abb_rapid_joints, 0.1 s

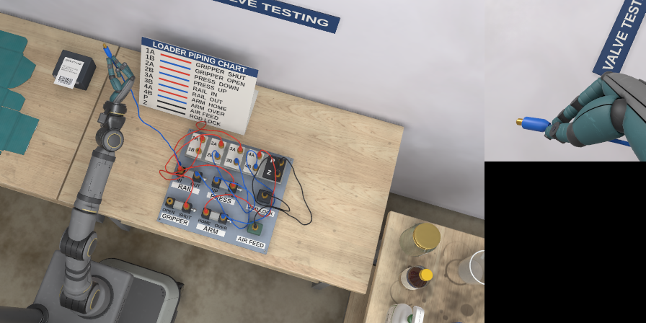R joints 1 25 -2 49 133 9 -22, 674 28 593, 61 63 48, 72 -70 0, 0, tips 15 31 106, 14 44 106, 5 37 57. Torso joints 494. Base. Camera 107 -496 1957, 28 7 -96, 30 -95 2
MoveAbsJ [0.8,24.6,-1.6,48.8,133.2,9.2,-21.9], vmax, fine, tool0;
g_MoveTo 0.0;
Set_thumb [14.9,31.1,105.7];
Set_index [13.8,43.7,105.6];
Set_middle [5.3,36.7,56.8];
Set_torso [494.0];
Set_base [0.0,0.0,0.0];

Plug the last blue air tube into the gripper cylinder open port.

Set_thumb [12.7,40.0,102.8];
Set_index [14.7,37.6,102.9];
Set_middle [5.3,36.7,56.4];
Set_base [-0.1,0.2,0.0];
